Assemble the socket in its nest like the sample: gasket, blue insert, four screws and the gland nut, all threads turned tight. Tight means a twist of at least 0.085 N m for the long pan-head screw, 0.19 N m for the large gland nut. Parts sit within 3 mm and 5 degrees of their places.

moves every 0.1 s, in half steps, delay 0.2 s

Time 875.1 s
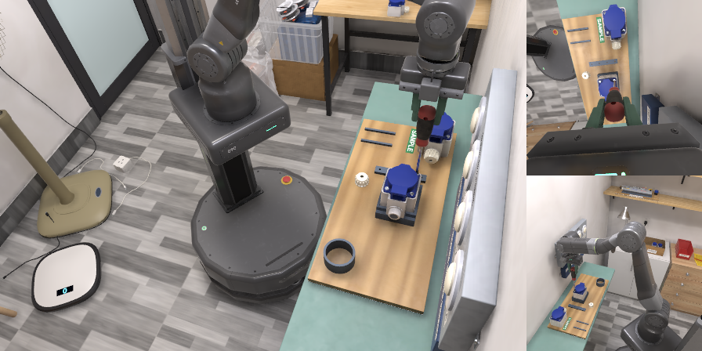C550 R562668412500600500582500443031e496573467

R499502501501608501500
R499502501501608501500
R499502501500608500500
R497502503500608500500
R499502501500608500500
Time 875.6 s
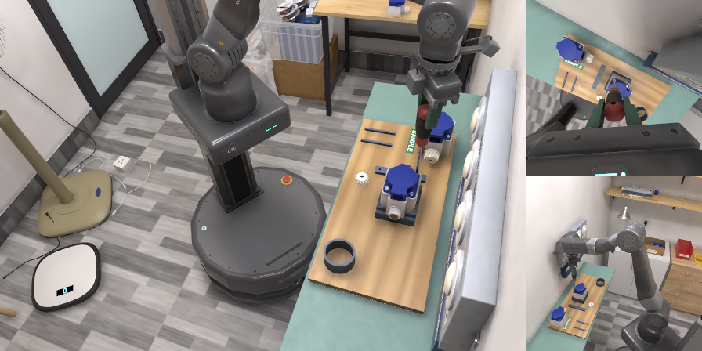C550 R562668412500600500497500400031e496573467

R499502501501608499500
R499502501501608499500
R500502500500610500500
R500502500500610500500
R500502500501608499500
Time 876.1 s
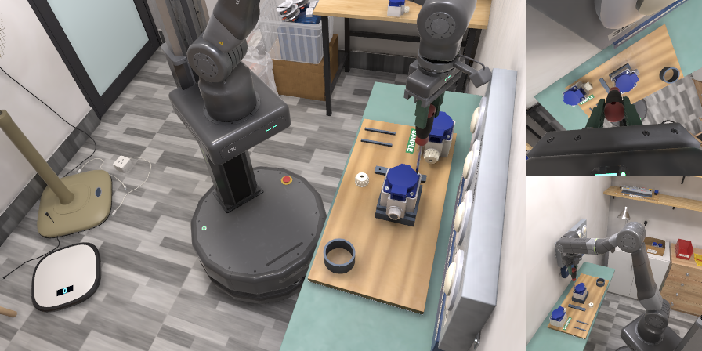C550 R562668412500600500414500449031e496573467

R497502500500608497500
R497502500499608499500
R497502500500608500500
R499502499500608500500
R497502500499608499500
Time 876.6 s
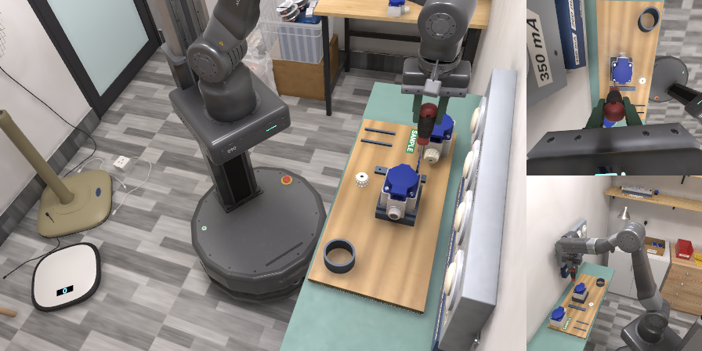C550 R562668412500600500411500545031e496573466

R497502500499608499500
R497502500499602499500
R497496500500564500500
R497490500500516500500
R499488501499460499500
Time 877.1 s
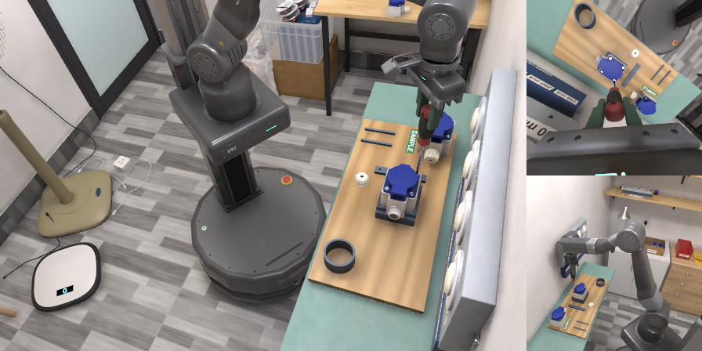C550 R562668412500600500484500599031e496573466

R499492501499416499500
R499496501500396500500
R499498501500394500500
R497498503500394500500
R497498503500394500500
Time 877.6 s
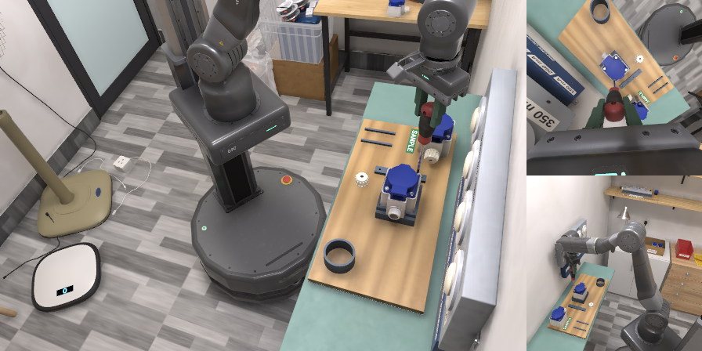C550 R562667412500600500433500574031e496573467

R497498503500392500500
R497498503500392500500
R497498503500394500500
R497498503500394500500
R497498503500392500500
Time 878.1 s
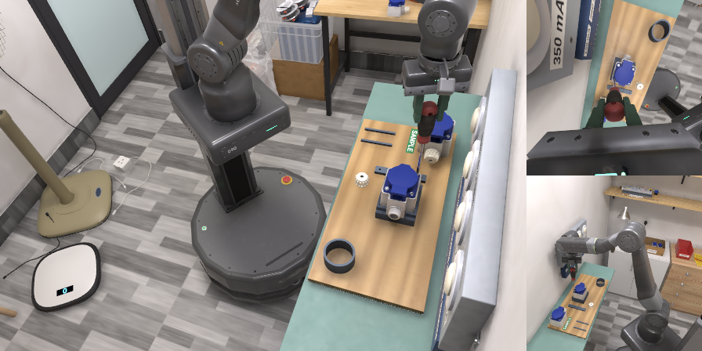C550 R562667412500600500401500483031e496573467

R497498503500392500500
R496498501500392500500
R496498501500394500500
R496496501500394500500
R496496501500392500500
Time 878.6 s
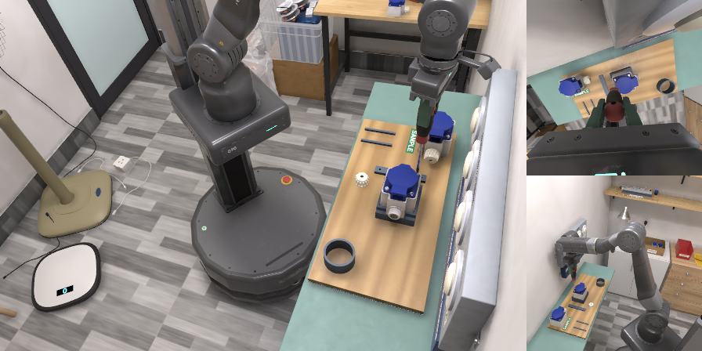C550 R562667413500600500461500408031e496573467

R496498501500392500500
R496498501500392500500
R496498501500392500500
R496498501500394500500
R497498500499394499500
